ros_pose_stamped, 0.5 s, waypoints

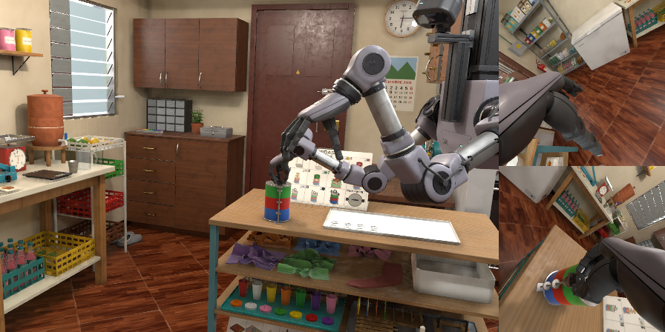R 588 -443 970, -13 -22 -97, 87 -50 0, 23, tips 15 28 124, 22 66 125, 5 66 125, -12 42 57, -27 39 52. L 593 425 1215, 0 0 -100, -100 0 0, 96, tips 15 12 123, 26 -105 124, 5 -106 125, -16 -106 122, -40 -102 103. Base. Camera 742 1396 1357, -1 -98 -18, -100 1 4
right_pose: {position: {x: 0.5884, y: -0.4428, z: 0.9696}, orientation: {x: 0.859, y: 0.496, z: -0.112, w: 0.064}}
right_gripper: {position: 0.0231}
right_thumb: {thumb_x: 0.0151, thumb_y: 0.0277, thumb_z: 0.1236}
right_index: {index_x: 0.0221, index_y: 0.0658, index_z: 0.1254}
right_middle: {middle_x: 0.0050, middle_y: 0.0657, middle_z: 0.1254}
right_ring: {ring_x: -0.0117, ring_y: 0.0418, ring_z: 0.0566}
right_little: {little_x: -0.0274, little_y: 0.0387, little_z: 0.0519}
left_pose: {position: {x: 0.5926, y: 0.4250, z: 1.2146}, orientation: {x: -0.707, y: 0.707, z: 0.000, w: 0.000}}
left_gripper: {position: 0.0960}
left_thumb: {thumb_x: 0.0150, thumb_y: 0.0120, thumb_z: 0.1231}
left_index: {index_x: 0.0259, index_y: -0.1054, index_z: 0.1244}
left_middle: {middle_x: 0.0050, middle_y: -0.1062, middle_z: 0.1253}
left_ring: {ring_x: -0.0161, ring_y: -0.1063, ring_z: 0.1217}
left_little: {little_x: -0.0397, little_y: -0.1020, little_z: 0.1032}
base: {forward: 0.0000, left: 0.0000, turn_left: 0.000}

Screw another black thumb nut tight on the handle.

right_pose: {position: {x: 0.5849, y: -0.4438, z: 0.9699}, orientation: {x: 0.441, y: 0.888, z: -0.058, w: 0.116}}
right_gripper: {position: 0.0313}
right_thumb: {thumb_x: 0.0149, thumb_y: 0.0228, thumb_z: 0.1246}
right_index: {index_x: 0.0221, index_y: 0.0689, index_z: 0.1254}
right_middle: {middle_x: 0.0050, middle_y: 0.0699, middle_z: 0.1254}
right_ring: {ring_x: -0.0115, ring_y: 0.0398, ring_z: 0.0654}
right_little: {little_x: -0.0272, little_y: 0.0376, little_z: 0.0587}
left_pose: {position: {x: 0.5924, y: 0.4246, z: 1.2141}, orientation: {x: -0.707, y: 0.707, z: 0.000, w: 0.000}}
base: {forward: -0.0001, left: 0.0001, turn_left: 0.000}
